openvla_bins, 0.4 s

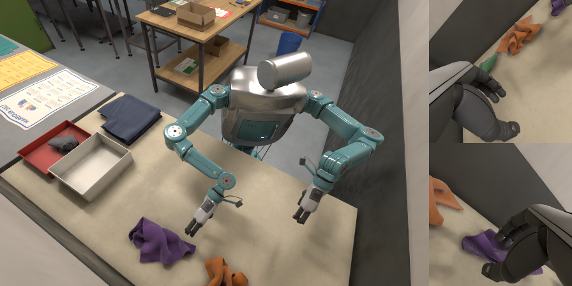R -69 331 772, -36 79 51, -57 24 -78, 40, tips 15 19 125, 21 74 126, 4 75 126. L 319 254 761, -7 61 79, 46 -68 57, 46, tips 15 -17 124, 21 -77 125, 4 -77 125. Base. Camera 1684, 7 -61 -79

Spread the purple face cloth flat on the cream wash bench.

115 148 116 122 135 142 107 128 128 128 128 128 128 128 128 128 128 128 128 128 128 128 120 128 128 128 128 128 128 128 128 128 128 128 128
